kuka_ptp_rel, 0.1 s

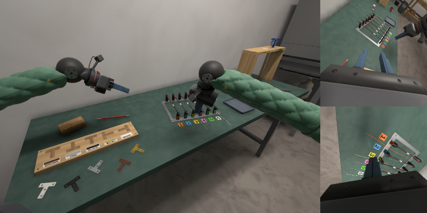R joints 80 23 -71 108 -107 96 -89, 728 84 904, 23 14 -96, 16 97 18, 0. L joints -44 84 57 132 -83 45 13, 616 400 1005, 64 -54 -54, -52 -83 22, 36. Torso joints 496. Camera 143 38 1277, 79 32 -53, 37 -93 0

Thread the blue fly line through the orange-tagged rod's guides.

R: PTP_REL {A1 -0.15, A2 -0.08, A3 0.96, A4 1.27, A5 -0.91, A6 0.51, A7 8.33}
R: GRIP(3.9)
L: PTP_REL {A1 -0.34, A2 2.30, A3 -1.01, A4 -0.98, A5 0.19, A6 -1.33, A7 3.61}
